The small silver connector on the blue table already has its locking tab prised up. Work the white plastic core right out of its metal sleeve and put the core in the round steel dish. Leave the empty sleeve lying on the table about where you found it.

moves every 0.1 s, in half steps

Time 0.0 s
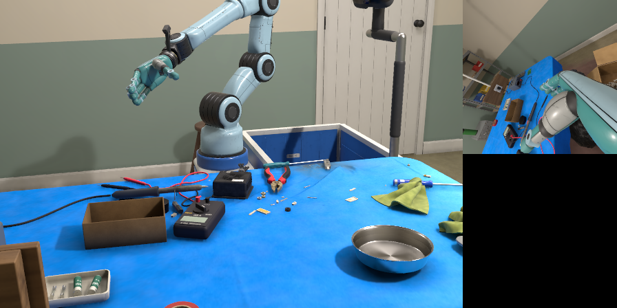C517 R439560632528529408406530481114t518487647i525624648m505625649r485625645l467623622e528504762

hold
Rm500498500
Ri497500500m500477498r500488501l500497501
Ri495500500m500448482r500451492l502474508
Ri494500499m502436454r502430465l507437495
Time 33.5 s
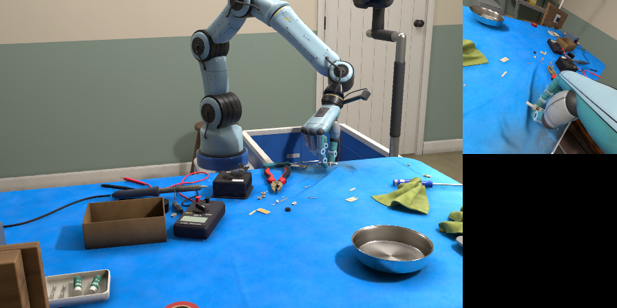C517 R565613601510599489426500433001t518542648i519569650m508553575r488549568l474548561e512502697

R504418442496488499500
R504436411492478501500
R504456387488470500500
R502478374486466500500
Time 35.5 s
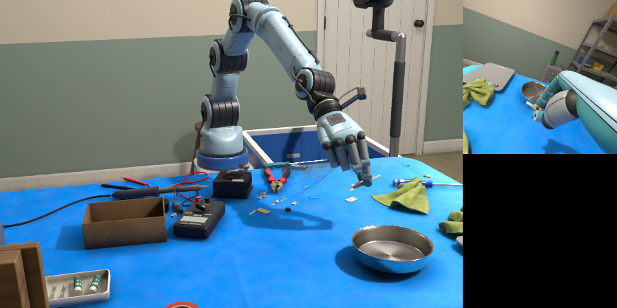C517 R569595508531592475500474404001t518542648i519569650m508553575r488550567l474549561e513512647

R500498445492486499500
R501496435492484499500t501509498i501491497r500501499e494560456
R502494419490480498500
R504496409490476498500
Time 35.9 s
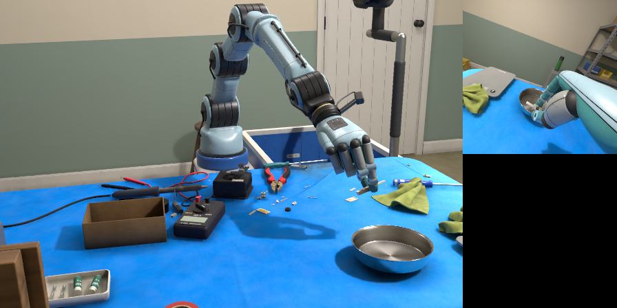C517 R569594497533591474509470405001t518542648i519569650m508553575r488551567l474549560e512520639

R507500404491478496500
R509506404491482496500
R513514413492488497500
R513520425
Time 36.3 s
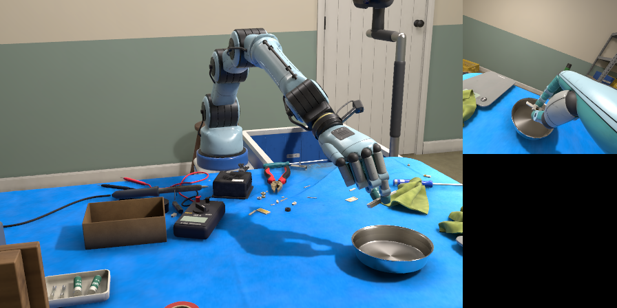C517 R570595481537589474519466408001t518542648i519569649m508553575r488551566l474549560e511537626

R513520439
R510518453
R507512473
hold
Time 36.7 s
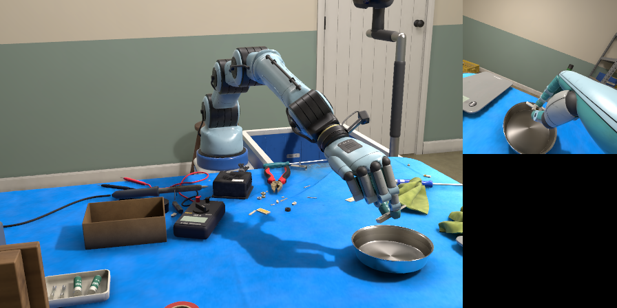C517 R572598472538589474520465409001t518542648i519569649m508553575r488551566l474549560e513548618

hold
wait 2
R500500500
R500504498
R501520496
